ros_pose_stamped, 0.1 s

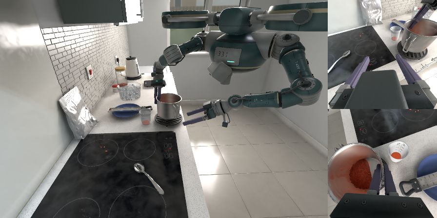R 279 -329 118, 44 34 -83, 38 -91 -17, 9. L 343 -54 143, 35 -79 -50, -91 -41 0, 80. Camera 907 330 565, -63 -61 -48, -68 73 -2
right_pose: {position: {x: 0.2787, y: -0.3290, z: 0.1181}, orientation: {x: -0.943, y: -0.163, z: -0.257, w: 0.134}}
right_gripper: {position: 0.0092}
left_pose: {position: {x: 0.3425, y: -0.0537, z: 0.1428}, orientation: {x: 0.727, y: -0.469, z: 0.419, w: 0.274}}
left_gripper: {position: 0.0800}

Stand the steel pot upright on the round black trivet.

right_pose: {position: {x: 0.2788, y: -0.3296, z: 0.1055}, orientation: {x: -0.942, y: -0.158, z: -0.253, w: 0.151}}
right_gripper: {position: 0.0000}
left_pose: {position: {x: 0.3428, y: -0.0541, z: 0.1430}, orientation: {x: 0.727, y: -0.469, z: 0.419, w: 0.274}}
